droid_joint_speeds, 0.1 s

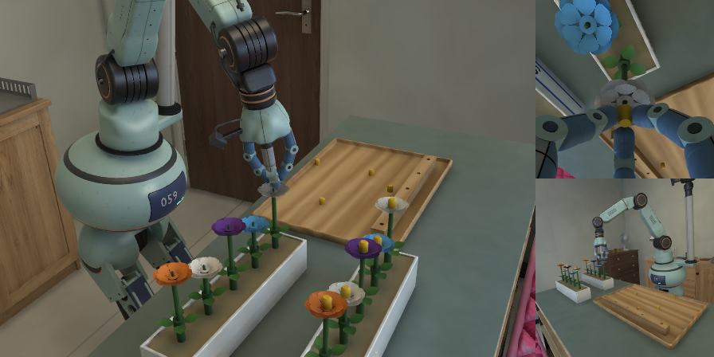R joints 26 19 93 15 60 -153, 468 -179 219, 8 15 -99, -49 87 9, 11, tips 0 -15 146, 13 8 147, -9 5 145. Torso joints 274. Base. Camera 918 -985 699, -44 77 -46, 87 48 -3

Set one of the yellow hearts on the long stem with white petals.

[0.00, 0.01, 0.02, 0.00, -0.03, -0.01, 1.00, 0.000, 0.000, 0.000, 0.000, 0.000, 0.000, 0.000, 0.000, 0.000, 0.000, 0.000, 0.000, 0.00]
